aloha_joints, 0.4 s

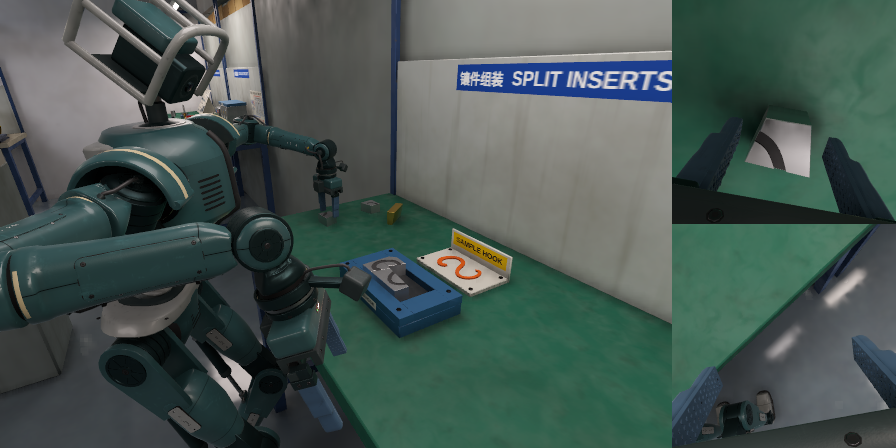R joints 59 102 -57 125 -93 71 31, 363 -434 149, 33 -3 -94, -8 -100 0, 108. L joints 73 88 -85 114 -96 79 61, 353 423 43, 0 0 -100, 56 -83 0, 67. Torso joints 391. Base. Camera 377 -794 514, 0 92 -39, 100 -2 -5
[1.276, 1.532, -1.486, 1.996, -1.674, 1.383, 1.065, 0.61, 1.027, 1.787, -0.994, 2.186, -1.631, 1.246, 0.545, 0.98, 0.391, 0.000, 0.000, 0.000]

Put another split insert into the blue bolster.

[1.256, 1.527, -1.499, 1.989, -1.691, 1.352, 1.067, 0.61, 1.027, 1.787, -0.994, 2.186, -1.631, 1.246, 0.545, 0.98, 0.391, 0.000, 0.000, 0.000]
